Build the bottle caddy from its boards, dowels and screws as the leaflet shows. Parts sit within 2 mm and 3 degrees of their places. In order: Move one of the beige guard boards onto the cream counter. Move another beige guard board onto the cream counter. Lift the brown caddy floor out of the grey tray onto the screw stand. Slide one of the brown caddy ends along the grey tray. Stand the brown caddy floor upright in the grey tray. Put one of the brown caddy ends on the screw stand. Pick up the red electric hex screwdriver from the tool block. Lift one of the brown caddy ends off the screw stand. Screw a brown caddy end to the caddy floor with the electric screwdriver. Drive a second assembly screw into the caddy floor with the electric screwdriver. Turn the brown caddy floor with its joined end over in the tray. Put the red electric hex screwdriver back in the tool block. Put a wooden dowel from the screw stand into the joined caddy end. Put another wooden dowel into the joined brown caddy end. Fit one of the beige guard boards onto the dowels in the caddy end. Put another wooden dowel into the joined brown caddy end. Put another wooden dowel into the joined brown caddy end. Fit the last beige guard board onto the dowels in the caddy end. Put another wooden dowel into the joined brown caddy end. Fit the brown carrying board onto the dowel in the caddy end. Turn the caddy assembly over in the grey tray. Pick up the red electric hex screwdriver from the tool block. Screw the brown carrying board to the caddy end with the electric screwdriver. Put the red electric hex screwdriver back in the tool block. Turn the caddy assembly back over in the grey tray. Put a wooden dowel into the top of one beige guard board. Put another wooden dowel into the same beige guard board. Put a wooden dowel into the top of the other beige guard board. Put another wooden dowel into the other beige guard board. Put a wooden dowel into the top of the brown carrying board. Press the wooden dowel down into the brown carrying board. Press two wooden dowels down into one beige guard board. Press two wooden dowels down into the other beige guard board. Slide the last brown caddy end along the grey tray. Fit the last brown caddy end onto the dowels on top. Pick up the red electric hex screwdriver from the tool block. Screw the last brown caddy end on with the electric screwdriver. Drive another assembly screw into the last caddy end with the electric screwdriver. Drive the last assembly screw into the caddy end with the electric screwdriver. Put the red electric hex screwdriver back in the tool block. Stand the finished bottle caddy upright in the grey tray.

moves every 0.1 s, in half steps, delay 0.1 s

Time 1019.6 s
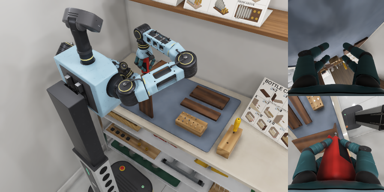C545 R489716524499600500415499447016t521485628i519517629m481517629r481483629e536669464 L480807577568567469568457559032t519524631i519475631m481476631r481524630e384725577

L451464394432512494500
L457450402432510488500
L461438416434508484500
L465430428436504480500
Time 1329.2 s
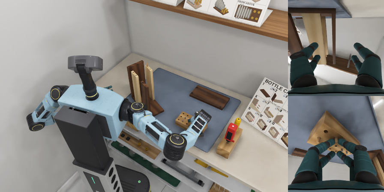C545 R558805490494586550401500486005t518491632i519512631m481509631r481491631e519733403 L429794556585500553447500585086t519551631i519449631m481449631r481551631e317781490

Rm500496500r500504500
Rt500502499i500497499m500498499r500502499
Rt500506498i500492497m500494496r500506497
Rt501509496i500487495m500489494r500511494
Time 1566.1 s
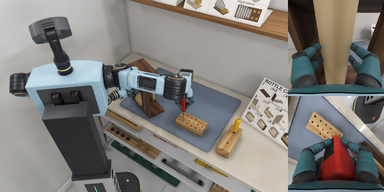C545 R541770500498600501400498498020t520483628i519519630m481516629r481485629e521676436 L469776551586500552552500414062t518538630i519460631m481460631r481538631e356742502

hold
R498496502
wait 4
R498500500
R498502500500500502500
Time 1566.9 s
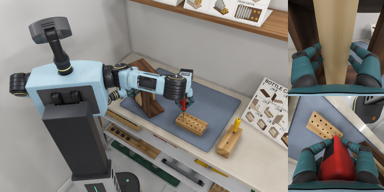C545 R541770500498600501400498498020t520483628i519519630m481516629r481485629e521676437 L469776551586500552552500414062t518538630i519460631m481460631r481538631e356742502

R498506498
R498506498
R498506498
R498506500
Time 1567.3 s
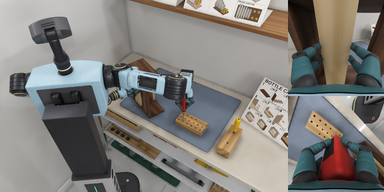C545 R541771500497600501400497498020t520483628i519519630m481516629r481485629e521677437 L469776551586500552552500414062t518538630i519460631m481460631r481538631e356742502

R498506500i501454464m501457467r501543465
R496506500
R496506498
R496506498
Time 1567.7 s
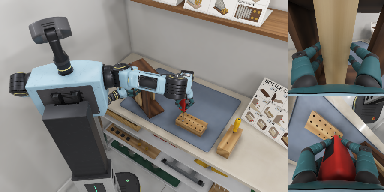C545 R541773500497600501400497498020t520483628i519519630m481516629r481485629e522677438 L469776551586500552552500414062t518538630i519460631m481460631r481538631e356742502

hold
R498504498
hold
R498502498
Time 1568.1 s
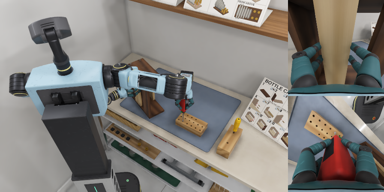C545 R541773500497600501400497498020t520483628i519519630m481516629r481485629e522677438 L469776551586500552552500414062t518538630i519460631m481460631r481539631e356742502

R498494498
R498482498i501454465m501457467r501543465
R498466500i501454465m501457467r501543465
R498450500i501454464m501457467r501543465
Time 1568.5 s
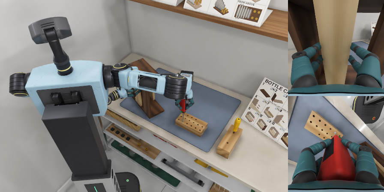C545 R541773500497600501400497498020t520483628i519519630m481516629r481485629e522677438 L469776552586500552552500414062t518538630i519460631m481460631r481538631e356742502

R498442500i501454464m501457467r501543465e488496482
R498438500i501454465m501457467r501543465
R498442500i501454465m501457467r501543465
R498450498i501454465m501457467r501543465
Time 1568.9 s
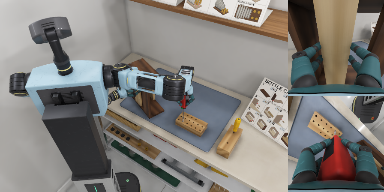C545 R541764500497600501400497498020t520483628i519519630m481516629r481485629e519675435 L469776551586500552552500414062t518538630i519460631m481460631r481538631e356742502

R496466500i501454465m501457467r501543465
Ri501454465m501457467r501543465
Ri501454465m501457467r501543465
Ri501454465m501457467r501543465
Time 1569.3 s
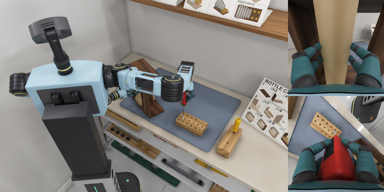C545 R541758500497600501400497498020t520483628i519519630m481516629r481485629e518674433 L469776551586500552552500414062t518538630i519460631m481460631r481538631e356742502

Ri501454465m501457467r501543465
Ri501454465m501457467r501543465 Li499557473m499557474r499444473
R498484498500498500500i501454465m501457467r501543465
R498460498500492500500i501454464m501457467r501543464
R498430498500486500500i501454464m501457467r501543464 Li499557473m499557474r499444473
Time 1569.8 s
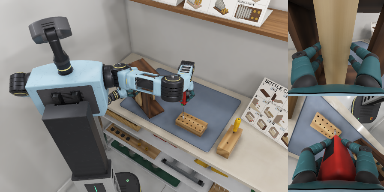C545 R541757500497600501400497497020t520483628i519519630m481516629r481485629e518674433 L469776552586500552552500414062t518538630i519460631m481460631r481538631e356742502

R496406500500482500500i501454464m501457467r501543464e486492484 Li499557473m499557474r499444473
R496386500500478500500i501454464m502457467r501543464e486492484 Li499557473m499557474r499444473
R498370500500474500500i501454464m502457467r501543464e488492488 Li499557473m499557474r499444473
R498358500500472500500i501454464m502457467r501543464e492486494 Li499557473m499557474r499444473
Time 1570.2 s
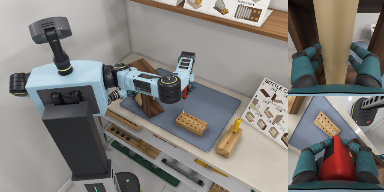C545 R541741500497600501401497486020t520483628i519519630m481516629r481485629e515672430 L469776551586500552552500414062t518538630i519460631m481460631r481538631e356742502

R498350500500470500500i501454464m502457467r501543464e498486502 Li499557473m499557474r499444473
R498348498500468502500i502454464m502457467r501543464e504486510 Li499557473m499557474r499444473
R496346498500468502500i502454464m502457467r501543464 Li499557473m499557474r499444473
R482352504500466502500i502454464m502457467r501543464 Li499557473m499557474r499444473
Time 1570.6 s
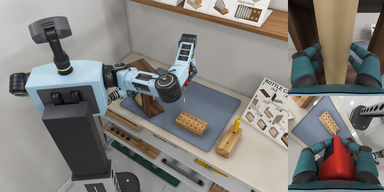C545 R541715500497600500405497469020t520483628i519519630m481516629r481485629e514670429 L469776551586500552552500414062t518538630i519460631m481460631r481538631e356742502

R460362516500464500500i502454464m502457467r502543464 Li499557473m499557474r499444473
R426392531500462500500i502454464m502457467r502543464e508460532 Li499557473m499557474r499444473
R394432545500464500500i502454464m502457467r502543464e508466530 Li499557473m499557474r499444473
R370468555498464502500i502454464m502457467r502543464e512472534 Li499557473m499557474r499444473
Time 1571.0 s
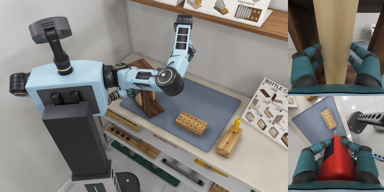C545 R534694503497600500414497450020t520483628i519519630m481516629r481485629e516665433 L469776551586500552552500414062t518538630i519460631m481460631r481538631e356742502

R360488559500466502500i502454464m502457467r502543464 Li499557473m499557474r499444473
R358496559500468502500i502454464m502457467r502543464e516470550 Li499557473m499557474r499444473
R358498559500470502500i502454464m502457467r502543464e518468560 Li499557473m499557474r499444473
R366498555500472504500i502454464m502457467r502543464 Li499557473m499557474r499444473
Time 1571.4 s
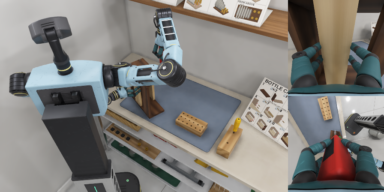C545 R511691513498600498425498434020t520483628i519519630m481516629r481485629e518660440 L469776552586500552552500414062t518538630i519460631m481460631r481538631e356742502

R378498549500474504500i502454464m502457467r502543464 Li499557473m499557474r499444473
R400506541502478504500i502454464m502457467r502543464 Li499557473m499557474r499444473
R422518531502482504500i502454464m502457467r502543464 Li499557473m499557474r499444473
R446528520i502454464m502457467r502543464 Li499557473m499557474r499444473
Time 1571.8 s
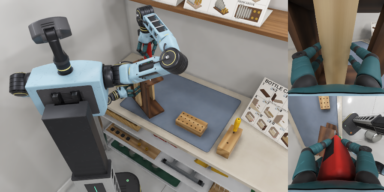C545 R492692521498600498436497423020t520483628i519519630m481516629r481485629e521656453 L469776552586500552552500414062t518538630i519460631m481460631r481539631e356742501

R470532510i502454464m502457467r502543464 Li499557473m499557474r499444473
R486526502i502454464m502457467r502543464 Li499557473m499557474r499444473
Ri502454464m502457467r502543464 Li499557473m499557474r499444473
Ri502454464m502457467r502543464 Li499557473m499557474r499444473
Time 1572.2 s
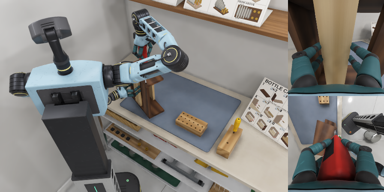C545 R487697523497600498438496421020t520483628i519519630m481516629r481485629e523656458 L469776552586500552552500414062t518538630i519460631m481460631r481538631e356742501

R496498498500498500500i502454464m502457467r502543464 Li499557473m499557474r499444473
Ri502454464m502457467r502543464 Li499557473m499557474r499444473
Ri502454464m502457467r502543464 Li499557473m499557474r499444473
Ri502454464m502457467r502543464 Li499557473m499557474r499444473
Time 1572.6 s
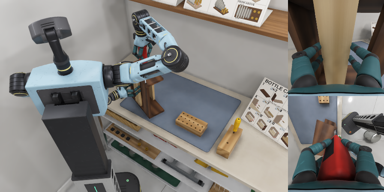C545 R487698523497600498439496421020t520483628i519519630m481516629r481485629e523656458 L469776552586500552552500414062t518538630i519460631m481460631r481539631e356742501

R498502500i502454464m502457467r502543464 Li499557473m499557474r499444473
R496506502i502454464m502457467r502543464 Li499557473m498557474r499444473
R496512500i502454464m502457467r502543464 Li499557473m498557474r499444473
R496512500i502454464m502457467r502543464 Li499557473m498557474r499444473
R498512498i502454464m502457467r502543464 Li498557473m498557474r498444473
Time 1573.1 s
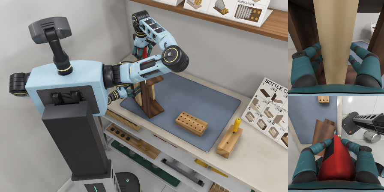C545 R487700524497600498439496421020t520483628i519519630m481516629r481485629e523657458 L469776552586500552552500414062t518538630i519460631m481460631r481539631e356742501

R498512498i502454464m502457467r502543464 Li498557473m498557474r498444473
R498512498i502454464m502457467r502543464 Li498557473m498557474r498444473
R498512498i502454464m502457467r502543464 Li498557473m498557474r498444473
Ri502454464m502457467r502543464 Li498557473m498557474r498444473
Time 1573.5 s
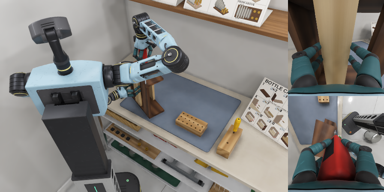C545 R487702524497600498439496421020t520483628i519519630m481516629r481485629e523657458 L469776552586500552552500414062t518538630i519460631m481460631r481538631e356742501

Ri502454464m502457467r502543464 Li498557473m498557474r498444473
R496498498i502454465m502457468r502543464 Li498557473m498557474r498444473
Ri502454465m502457468r502543464 Li498557473m498557474r498444473
Ri502454464m502457468r502543464 Li498557473m498557474r498444473
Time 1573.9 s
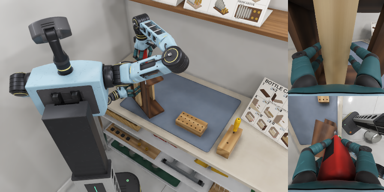C545 R487703524497600498439496421020t520483628i519519630m481516629r481485629e523657458 L469776552586500552552500414062t518538630i519460631m481460631r481538631e356742501

Ri502454464m502457468r502543464 Li498557473m498557474r498444473
R498500498i502454465m502457468r502543464 Li498557473m498557474r498444473
R498506498i502454465m502457468r502543464 Li498557473m498557474r498444473
R498510498i502454465m502457468r502543464 Li498557473m498557474r498444473
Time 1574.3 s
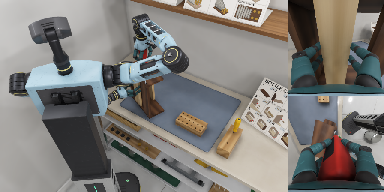C545 R487704524497600498439496421020t520483628i519519630m481516629r481485629e523657458 L469776552586500552552500414062t518538630i519460631m481460631r481539631e356742501

R496512498i502454464m502457468r502543464 Li498557473m498557474r498444473
R496516498i502454464m502457468r502543464 Li498557473m498557474r498444473
R498518498i502454465m502457468r502543464 Li498557473m498557474r498444473
Rt499530483m500456466r500542467 Li498557473m498557474r498444473
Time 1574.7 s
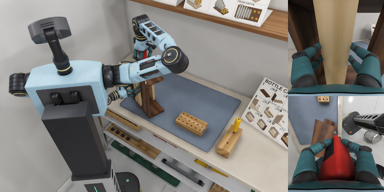C545 R487704524497600498439497421020t520483628i519519630m481516629r481485629e523657457 L469776551586500552552500414062t518538630i519460631m481460631r481538631e356742502

Li498557473m498557474r498444473
Li498557473m498557474r498444473
R498518500 Li498557473m498557474r498444473
Li498557473m498557474r498444473
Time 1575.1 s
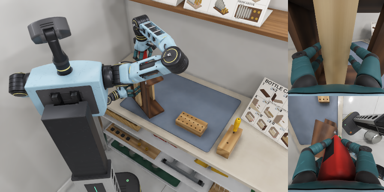C545 R487704524497600498439497420020t520483628i519519630m481516629r481485629e523657457 L469776551586500552552500414062t518538630i519460631m481460631r481538631e357742502

Li498557473m498557474r498444473
Li498557473m498557474r498444473
R496516498 Li498557473m498557474r498444473
R496516498 Li498557473m498557474r498444473
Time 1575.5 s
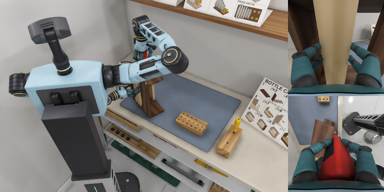C545 R487705524497600498440497420020t520483628i519519630m481516629r481485629e523657457 L469776551586500552552500414062t518538630i519460631m481460631r481538631e357742502

Li498557473m498557474r498444473
R498516500 Li498557473m498557474r498444473
R498516500 Li498557473m498557474r498444473
Li498557473m498557474r498444473
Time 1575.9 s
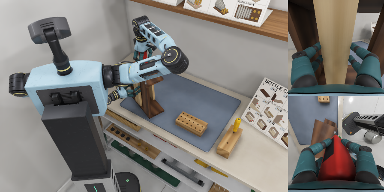C545 R487706524497600498440497420020t520483628i519519630m481516629r481485629e523657457 L469776551586500552552500414062t518538630i519460631m481460631r481538631e356742502

R496516498 Li498557473m498557474r498444473
R496516498 Li498557473m498557474r498444473
R498516498 Li498557473m498557474r498444473
R498516500 Li498557473m498557474r498444473
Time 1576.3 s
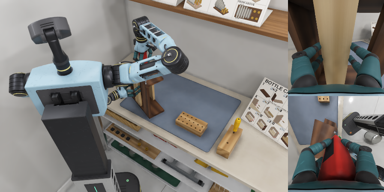C545 R487706523497600498440497420020t520483628i519519630m481516629r481485629e523657457 L469776551586500552552500414062t518538630i519460631m481460631r481538631e356742502

R498516500 Li498557473m498557474r498444473
R498516500 Li498557473m498557474r498444473
R498516498 Li498557473m498557474r498444473
R498516498 Li498557473m498557474r498444473
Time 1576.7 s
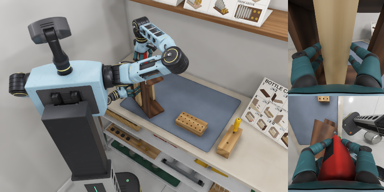C545 R487707524497600498440497420020t520483628i519519630m481516629r481485629e523657457 L469776551586500552552500414062t518538630i519460631m481460631r481538631e356742502

R498516498 Li498557473m498557474r498444473
R498516500 Li498557473m498557474r498444473
R498516500 Li498557473m498557474r498444473
R496516500 Li498557473m498557474r498444473
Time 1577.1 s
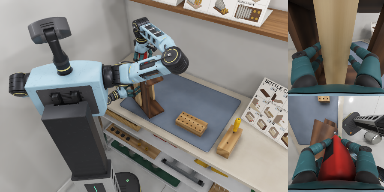C545 R487708523497600498441497420020t520483628i519519630m481516629r481485629e523657457 L469776551586500552552500414062t518538630i519460631m481460631r481538631e356742502

R496516500 Li498557473m498557474r498444473
R498516498 Li498557473m498557474r498444473
R498516498 Li498557473m498557474r498444473
R498516498 Li498557473m498557474r498444473
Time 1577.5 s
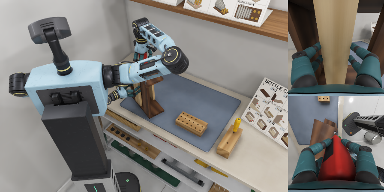C545 R487708523497600498441497419020t520483628i519519630m481516629r481485629e524658457 L469776551586500552552500414062t518538630i519460631m481460631r481538631e356742502

R498516500 Li498557473m498557474r498444473
R498516500 Li498557473m498557474r498444473
R496518500 Li498557473m498557474r498444473
Li498557473m498557474r498444473
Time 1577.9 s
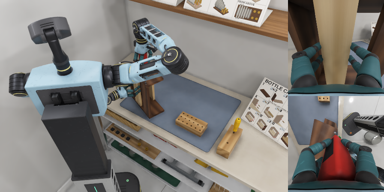C545 R487709524497600498441497419020t520483628i519519630m481516629r481485629e523658457 L469776551586500552552500414062t518538630i519460631m481460631r481538631e356742502

Li498557473m498557474r498444473
R498516498 Li498557473m498557474r498444473
R498516498 Li498557473m498557474r498444473
R498518498 Li498557473m498557474r498444473
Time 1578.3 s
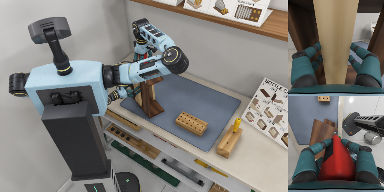C545 R487709523497600498441497419020t520483628i519519630m481516629r481485629e524658457 L469776551586500552552500414062t518538630i519460631m481460631r481538631e356742502

Li498557473m498557474r498444473
Li498557473m498557474r498444473
R498516500 Li498557473m498557474r498444473
R498516500 Li498557473m498557474r498444473
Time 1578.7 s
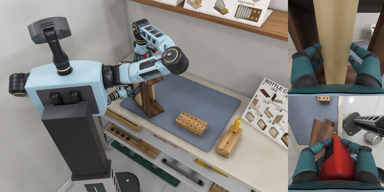C545 R487710523497600498441497419020t520483628i519519630m481516629r481485629e524658457 L469776551586500552552500414062t518538630i519460631m481460631r481538631e356742502

R498516498 Li498557473m498557474r498444473
R498516498 Li498557473m498557474r498444473
Li498557473m498557474r498444473
Li498557473m498557474r498444473
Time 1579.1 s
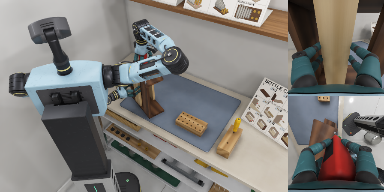C545 R487710523497600498442497419020t520483628i519519630m481517629r481485629e523658457 L469776551586500552552500414062t518538630i519460631m481460631r481538631e356742502

Li498557473m498557474r498444473
Li498557473m498557474r498444473
Li498557473m498557474r498444473
Li498557473m498557474r498444473
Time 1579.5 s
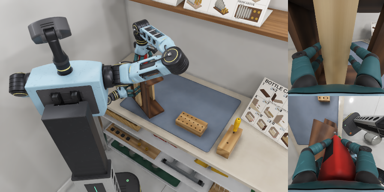C545 R487711523497600498442497419020t520483628i519519630m481517629r481485629e524658457 L469776551586500552552500414062t518538630i519460631m481460631r481538631e356742502

Li498557473m498557474r498444473
R496514500 Li498557473m498557474r498444473
R496516498 Li498557473m498557474r498444473
R496516498 Li498557473m498557474r498444473
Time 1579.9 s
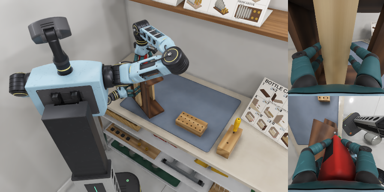C545 R487711523497600498442497419020t520483628i519519630m481517629r481485629e524658457 L469776551586500552552500414062t518538630i519460631m481460631r481538631e356742502

R498516498 Li498557473m498557474r498444473
R498516500 Li498557473m498557474r498444473
R498516500 Li498557473m498557474r498444473
R498516500 Li498557473m498557474r498444473
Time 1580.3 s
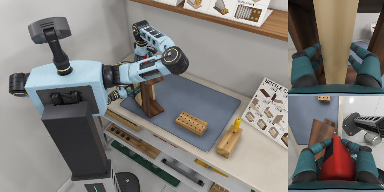C545 R487712523497600498442497418020t520483628i519519630m481517629r481486629e524658457 L469776551586500552552500414062t518538630i519460631m481460631r481538631e356742502

R498518498 Li498557473m498557474r498444473
Li498557473m498557474r498444473
Li498557473m498557474r498444473
Li498557473m498557474r498444473
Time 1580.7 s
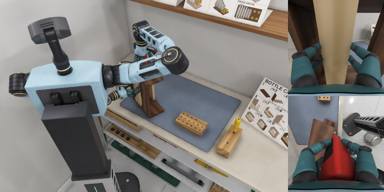C545 R487712523497600498443497418020t520483628i519519630m481517630r481486629e524658457 L469776551586500552552500414062t518538630i519460631m481460631r481538631e356742502

R498518500 Li498557473m498557474r498444473
Li498557473m498557474r498444473
Li498557473m498557474r498444473
Li498557473m498557474r498444473
Li498557473m498557474r498444473
Li498557473m498557474r498444473
Li498557473m498557474r498444473
R498520498 Li498557473m498557474r498444473
Li498557473m498557474r498444473
R498518498 Li498557473m498557474r498444473
Li498557473m498557474r498444473
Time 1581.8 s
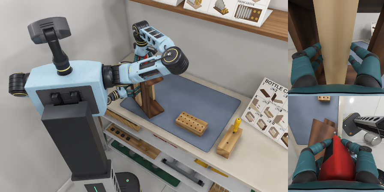C545 R486712523497600498443497418020t520483628i519519630m481517629r481486629e524658457 L469776551586500552552500414062t518538630i519460631m481460631r481538631e357742502

Li498557473m498557474r498444473
Li498557473m498557474r498444473
Li498557473m498557474r498444473
Li498557473m498557474r498444473
Li498557473m498557474r498444473
Li498557473m498557474r498444473
Li498557473m498557474r498444473
R498520500 Li498557473m498557474r498444473
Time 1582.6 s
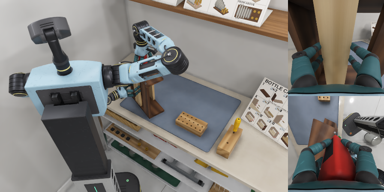C545 R487712523497600498442497418020t520483628i519519630m481517630r481486629e523658457 L469776551586500552552500414062t518538630i519460631m481460631r481538631e357742502

Li498557473m498557474r498444473
R498518500 Li498557473m498557474r498444473
Li498557473m498557474r498444473
Li498557473m498557474r498444473
Li498557473m498557474r498444473
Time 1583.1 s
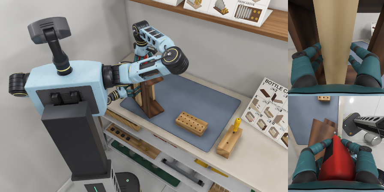C545 R487712523497600498443497418020t520483628i519519630m481517629r481486629e524658457 L469776551586500552552500414062t518538630i519460631m481460631r481538631e357742502

Li498557473m498557474r498444473
Li498557473m498557474r498444473
Li498557473m498557474r498444473
Li498557473m497557474r498444473
Li498557473m497557474r498444473
Li498557473m497557474r498444473
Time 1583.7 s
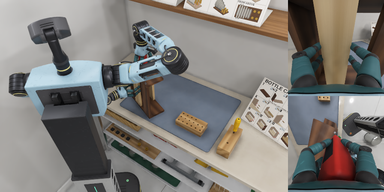C545 R487712523497600498442497418020t520483628i519519630m481517629r481486629e524658457 L469776551586500552552500414062t518538630i519460631m481460631r481538631e357742502

Li498557473m497557474r498444473
R498516498500506500500 Li498557473m497557474r498444473
R498508498500498500500 Li497557473m497557474r497444473
R500502498500490500500 Li497557473m497557474r497444473
